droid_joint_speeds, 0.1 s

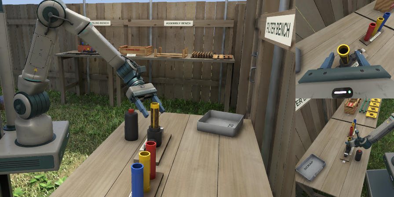R joints 35 17 38 123 -86 52 -56, 544 -164 150, 41 -68 -61, -86 -51 -1, 68. Torso joints 426. Camera 381 -1138 479, 14 95 -27, 99 -14 0

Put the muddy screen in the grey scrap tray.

[0.03, -0.03, -0.01, 0.03, -0.04, -0.06, 0.07, 0.41, 0.000]
